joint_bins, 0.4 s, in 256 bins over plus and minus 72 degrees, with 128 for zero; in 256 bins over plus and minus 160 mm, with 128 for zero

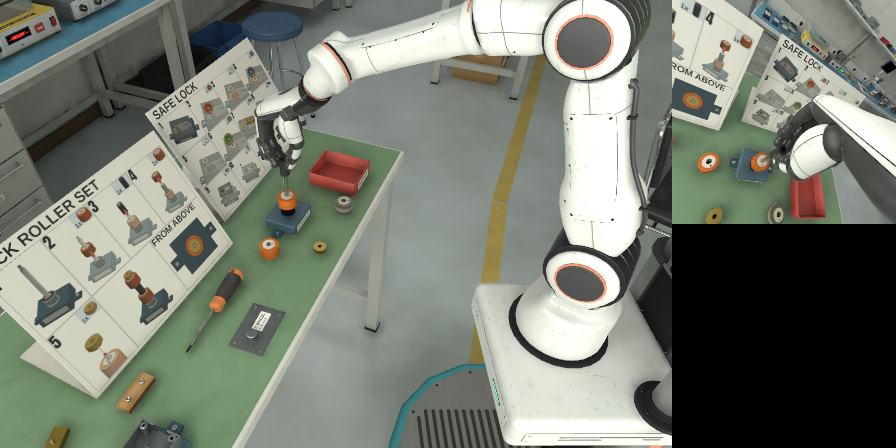R joints 36 12 105 -14 30 1, 574 -360 997, 0 0 -100, 76 -65 0, 11, tips 21 49 176, 34 81 178, 8 83 178, -14 61 80, -31 59 72. Torso joints 482. Camera 463 539 1654, 0 -73 -69, -100 0 0

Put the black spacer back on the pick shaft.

128 134 133 128 115 135 0 128 128 128 128 128 128 128 128 128 128 128 128 128 128 128 128
